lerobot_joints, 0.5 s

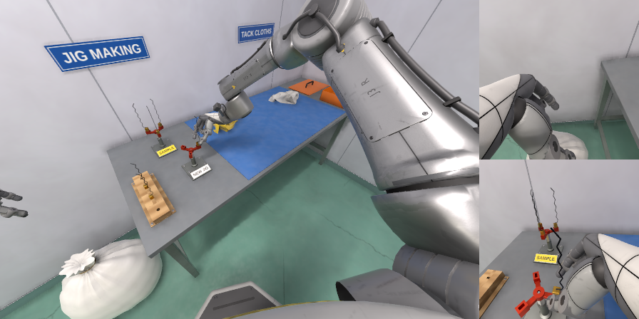R joints 114 29 -134 74 -139 -24 -43, 695 51 136, -29 58 -76, 90 44 -1, 19, tips 15 26 134, 17 75 135, 7 48 78, -11 44 71. L joints 58 121 -77 115 -94 35 -106, 465 526 163, 19 -35 -92, -69 -72 13, 49, tips 11 -6 134, 16 -96 136, 7 -47 80, -11 -43 71. Torso joints 652. Base. Camera 134 -14 553, 69 -14 -71, -20 -98 0
{"right_j1.pos": 114.1, "right_j2.pos": 28.8, "right_j3.pos": -133.6, "right_j4.pos": 73.9, "right_j5.pos": -138.9, "right_j6.pos": -24.4, "right_j7.pos": -42.6, "right_grip.pos": 19, "right_thumb_x.pos": 14.5, "right_thumb_y.pos": 26.0, "right_thumb_z.pos": 134.1, "right_index_x.pos": 16.5, "right_index_y.pos": 75.3, "right_index_z.pos": 135.1, "right_middle_x.pos": 6.6, "right_middle_y.pos": 47.7, "right_middle_z.pos": 77.7, "right_ring_x.pos": -11.0, "right_ring_y.pos": 43.5, "right_ring_z.pos": 70.8, "left_j1.pos": 58.2, "left_j2.pos": 120.9, "left_j3.pos": -77.2, "left_j4.pos": 114.8, "left_j5.pos": -93.8, "left_j6.pos": 35.3, "left_j7.pos": -105.6, "left_grip.pos": 47, "left_thumb_x.pos": 11.3, "left_thumb_y.pos": -5.8, "left_thumb_z.pos": 133.9, "left_index_x.pos": 15.8, "left_index_y.pos": -95.5, "left_index_z.pos": 135.9, "left_middle_x.pos": 6.5, "left_middle_y.pos": -46.8, "left_middle_z.pos": 79.8, "left_ring_x.pos": -10.7, "left_ring_y.pos": -43.3, "left_ring_z.pos": 71.4, "t1.pos": 652.2, "forward.pos": 0.0, "left.pos": 0.0, "turn_left.pos": 0.0}

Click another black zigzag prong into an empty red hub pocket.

{"right_j1.pos": 112.2, "right_j2.pos": 29.8, "right_j3.pos": -132.2, "right_j4.pos": 75.8, "right_j5.pos": -138.3, "right_j6.pos": -22.3, "right_j7.pos": -45.6, "right_grip.pos": 19, "right_thumb_x.pos": 14.5, "right_thumb_y.pos": 25.4, "right_thumb_z.pos": 134.1, "right_index_x.pos": 16.3, "right_index_y.pos": 75.7, "right_index_z.pos": 135.1, "right_middle_x.pos": 6.7, "right_middle_y.pos": 46.6, "right_middle_z.pos": 80.2, "right_ring_x.pos": -11.1, "right_ring_y.pos": 43.5, "right_ring_z.pos": 71.2, "left_j1.pos": 58.2, "left_j2.pos": 120.9, "left_j3.pos": -77.2, "left_j4.pos": 114.9, "left_j5.pos": -93.9, "left_j6.pos": 35.3, "left_j7.pos": -105.6, "left_grip.pos": 47, "left_thumb_x.pos": 11.1, "left_thumb_y.pos": -6.0, "left_thumb_z.pos": 133.9, "left_index_x.pos": 15.8, "left_index_y.pos": -94.9, "left_index_z.pos": 135.9, "left_middle_x.pos": 6.5, "left_middle_y.pos": -46.8, "left_middle_z.pos": 79.9, "left_ring_x.pos": -10.7, "left_ring_y.pos": -43.0, "left_ring_z.pos": 71.8, "t1.pos": 652.2, "forward.pos": 0.0, "left.pos": 0.0, "turn_left.pos": 0.0}
